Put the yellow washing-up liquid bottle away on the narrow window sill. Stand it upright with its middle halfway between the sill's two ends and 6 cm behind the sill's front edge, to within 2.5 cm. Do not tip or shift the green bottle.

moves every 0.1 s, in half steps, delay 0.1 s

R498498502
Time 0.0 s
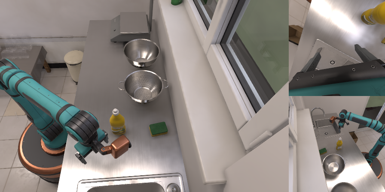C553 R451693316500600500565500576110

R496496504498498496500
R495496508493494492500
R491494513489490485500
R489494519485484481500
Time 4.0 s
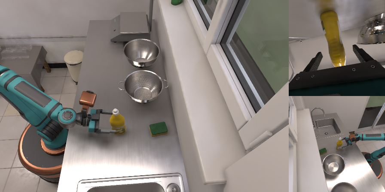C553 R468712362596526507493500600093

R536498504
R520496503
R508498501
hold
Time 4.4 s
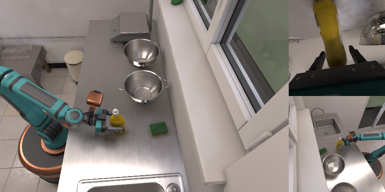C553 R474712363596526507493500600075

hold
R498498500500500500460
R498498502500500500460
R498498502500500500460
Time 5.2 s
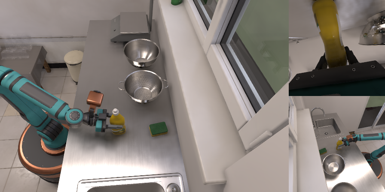C553 R474712363596526507493500600049

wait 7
R496496502
hold
hold
hold
R498480502
R500460502
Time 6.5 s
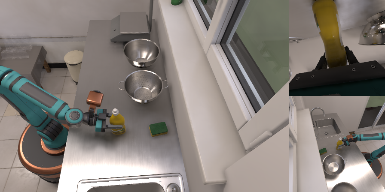C553 R474712363596526507493500600049

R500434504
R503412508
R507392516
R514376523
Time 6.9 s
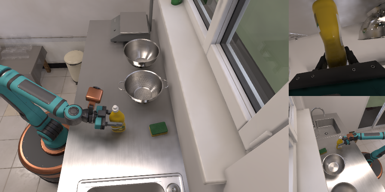C553 R475705363596526507492500600049

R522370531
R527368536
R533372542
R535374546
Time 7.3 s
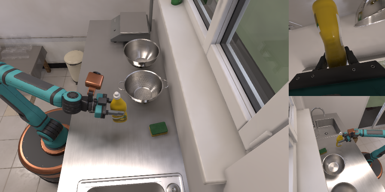C553 R478682368596527507493500600049

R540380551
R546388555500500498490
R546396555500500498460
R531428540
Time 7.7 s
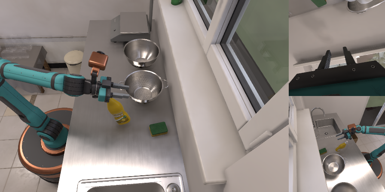C553 R486661376596526507493500600032

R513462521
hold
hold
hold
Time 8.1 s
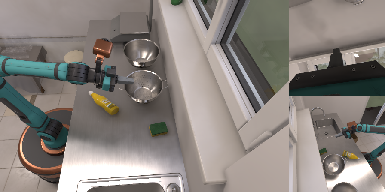C553 R490652381596526507493500600000

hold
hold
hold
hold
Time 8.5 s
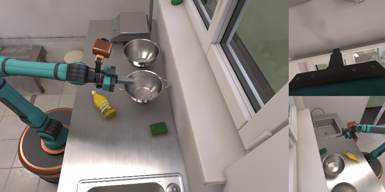C553 R490652381596526507493500600000

R494502504500494504540
R490506507499488508540
R487512511497480514540
R483516515497474516540
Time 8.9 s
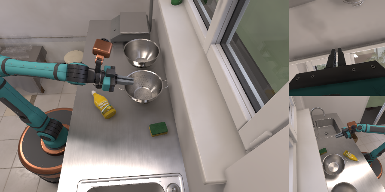C553 R489653382596528510490500599018

R479518519495468520540
R475522520495464522540
R473524520494462522532
R473526518492462523500
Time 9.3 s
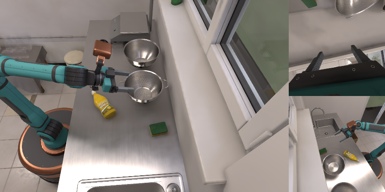C553 R487655384590537523475501597088

R471524518490462523500
R469524518490462523500
R469526518490462523500
R469526518487462521500
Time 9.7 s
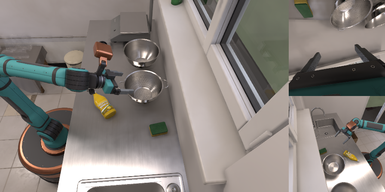C553 R482661387575552541451501587110

R469526518485460521500
R469526516483460519500
R469528516483462519500
R467526514483462517500
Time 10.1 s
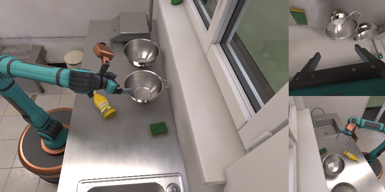C553 R477666391557564552432501573110

R467528514481462517500
R467528514481462515500
R465528514479462513500
R465528514479462513500
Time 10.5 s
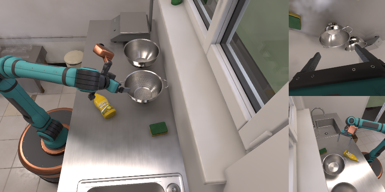C553 R471671393537575555417501556110

R465528512479462511500
R465528512479462509500
R465528512476462508500
R465528510476462508500
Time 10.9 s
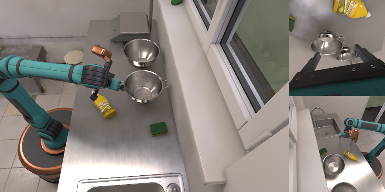C553 R466676395522583552407500538110

R465530510476462508500
R465530510476462506500
R465532512476462504500
R465532510474462502500
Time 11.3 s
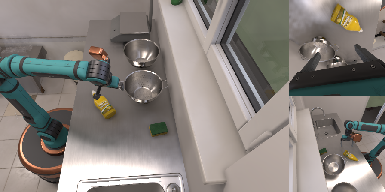C553 R460682397507590543401500515110

R465532510474462500500
R463532511476462498500
R463532513476462498500
R463536513476462496500
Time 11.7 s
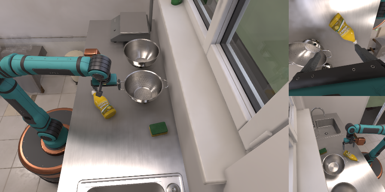C553 R454688399498596527401501489110

R463538515476462496500
R461538515478462494500
R459540517477462492500
R459542517479464489500
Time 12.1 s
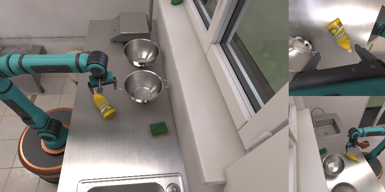C553 R448695401496599511406500466110

R461540517481466489500
R465536516483470491500
R469532514485476493500
R473526514489480493500
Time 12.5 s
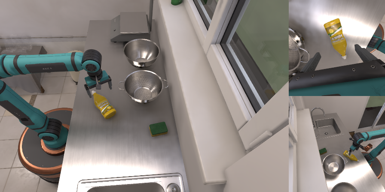C553 R441703404501600499415500447110

R479518509494486494500
R484512507496490496500
hold
hold
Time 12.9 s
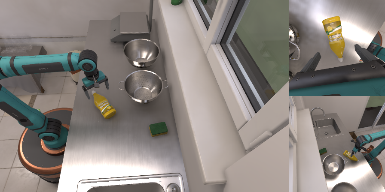C553 R437707406505600494421500438110

hold
hold
R500524500
R502552498
R506584494
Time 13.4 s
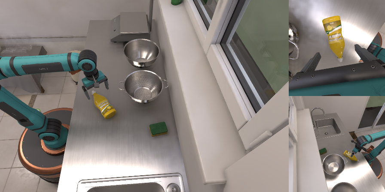C553 R437708406505600493422500438110

R508600493
R508600493
R506588494500500498496
R504566496
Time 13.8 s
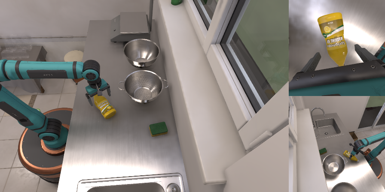C553 R439725405505600493422500438110

R502550496500500500493
R502532498
R500518498
R498508500
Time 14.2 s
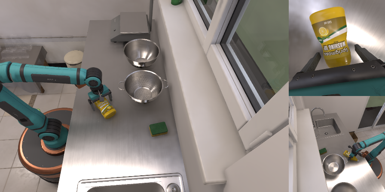C553 R440735404505600493422500438110

hold
hold
R498498500500500500460
R498498500500500500460
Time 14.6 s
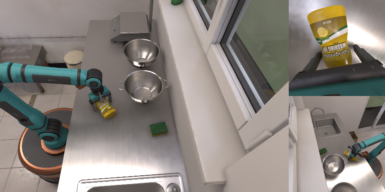C553 R440736404505600493422500438103

R498498500500500500460
R498498500500500498490
R498498500500500498490
R498498500500500500490
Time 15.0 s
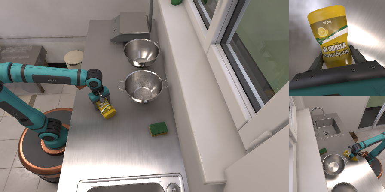C553 R440736404505600493422500438077

hold
hold
hold
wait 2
R498482502
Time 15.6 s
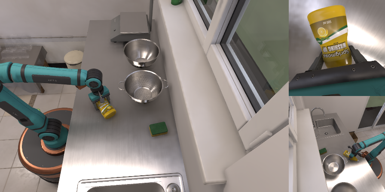C553 R440736404505600494422500438077

R498462502
R500434502
R500410500500502500500
R500392502506512504500
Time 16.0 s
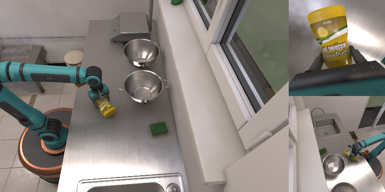C553 R440730404505600494422500438077

R500382504513524509500
R502382506519532513500
R507388508521536513500
R511396507523536510500
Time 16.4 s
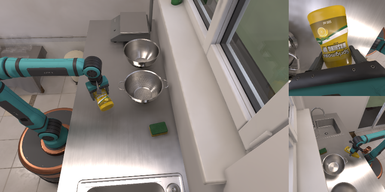C553 R440710405499600502414500450077

R513402507525536510500
R517408507525536508500
R520412507525536508500
R523416508524536506500
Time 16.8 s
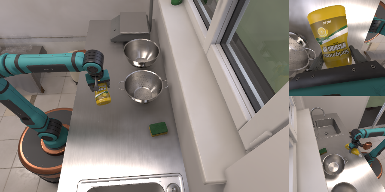C553 R443694406494598517405500470077

R527420508526536504500
R529424508526536502500
R531424508526536500500
R535426508526536500500
